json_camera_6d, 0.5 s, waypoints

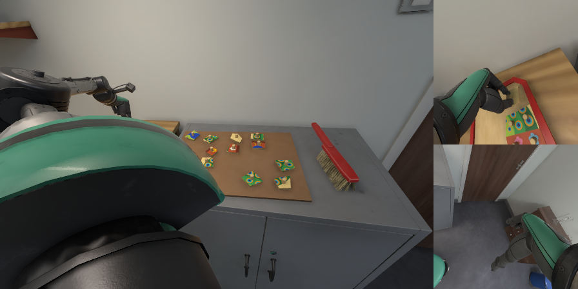R 406 224 -90, 7 80 60, 86 -35 37, 96, tips 15 -12 123, 21 106 124, 4 106 125, -13 107 122, -28 104 102. L -386 -105 816, 7 79 60, 13 59 -80, 3, tips 16 -31 125, 16 -53 126, 7 -44 67, -10 -41 59, -22 -40 53. Base. Head 60 35. Camera 1357, -7 -80 -60
{"right": {"position": [0.406, 0.224, -0.090], "rotation": [-0.499, -0.490, 0.715, 0.864, -0.346, 0.366], "gripper": 0.096, "thumb": [0.015, -0.012, 0.123], "index": [0.021, 0.106, 0.124], "middle": [0.004, 0.106, 0.125], "ring": [-0.013, 0.107, 0.122], "little": [-0.028, 0.104, 0.102]}, "left": {"position": [-0.386, -0.105, 0.816], "rotation": [0.989, -0.135, 0.061, 0.130, 0.592, -0.796], "gripper": 0.003, "thumb": [0.016, -0.031, 0.125], "index": [0.016, -0.053, 0.126], "middle": [0.007, -0.044, 0.067], "ring": [-0.010, -0.041, 0.059], "little": [-0.022, -0.040, 0.053]}, "base": [0.000, 0.000, 0.000], "head": [1.049, 0.606]}

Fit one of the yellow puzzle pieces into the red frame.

{"right": {"position": [0.406, 0.224, -0.090], "rotation": [-0.499, -0.493, 0.713, 0.864, -0.348, 0.364], "gripper": 0.096, "thumb": [0.015, -0.012, 0.123], "index": [0.021, 0.106, 0.124], "middle": [0.004, 0.106, 0.125], "ring": [-0.013, 0.107, 0.122], "little": [-0.028, 0.104, 0.102]}, "left": {"position": [-0.387, -0.105, 0.816], "rotation": [0.989, -0.135, 0.064, 0.132, 0.592, -0.795], "gripper": 0.000, "thumb": [0.016, -0.039, 0.123], "index": [0.016, -0.051, 0.125], "middle": [0.007, -0.044, 0.067], "ring": [-0.010, -0.040, 0.060], "little": [-0.021, -0.041, 0.054]}, "base": [-0.042, 0.038, 0.002], "head": [1.048, 0.606]}
